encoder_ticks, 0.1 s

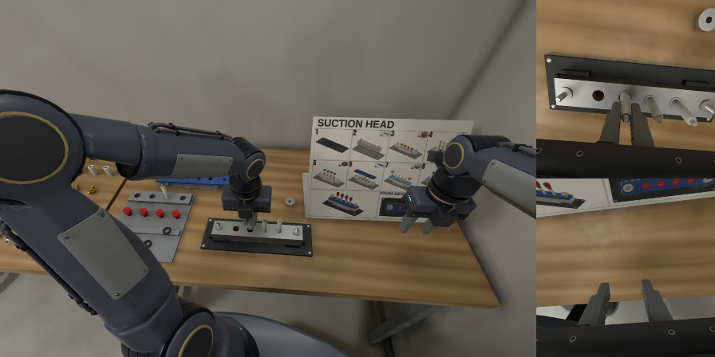R joints -20 19 -10 99 -18 67 1, 438 -184 141, 0 0 -100, 29 -96 0, 40. L joints -3 11 7 121 -26 55 44, 355 197 82, 1 0 -100, 29 -96 0, 11. Torso joints 446. Base. Camera 45 28 632, 63 24 -74, 36 -93 0
1817,2264,1936,3172,1844,2811,2064,40,2011,2171,2129,3423,1749,2669,2546,11,446,0,0,2048

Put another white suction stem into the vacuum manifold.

1816,2264,1936,3170,1845,2813,2064,40,2016,2190,2122,3437,1737,2640,2552,0,445,0,0,2048
